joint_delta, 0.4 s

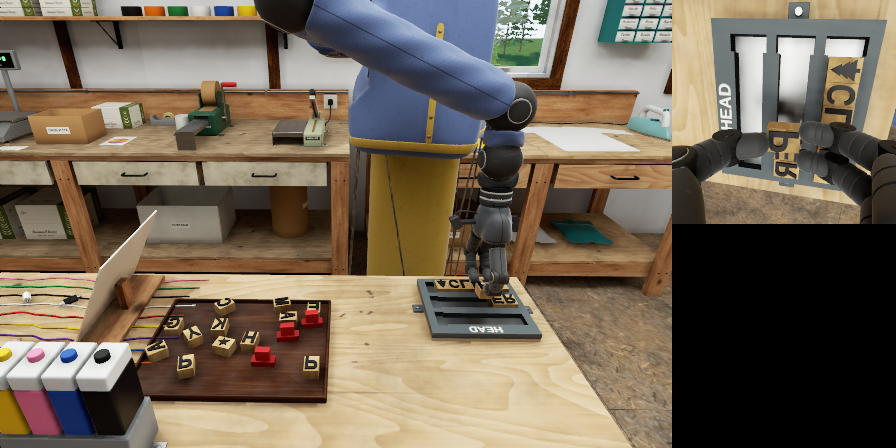R joints 99 -2 -113 106 -65 -6 4, 599 210 62, 14 4 -99, -96 -23 -14, 26, tips 0 -25 159, 15 23 160, -15 23 160. Torso joints 722. Base. Camera 1360 93 554, -87 -23 -44, -25 97 0

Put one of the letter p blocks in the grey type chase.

R495499497499504493497485t500506497i500495498m500495498 B500500500
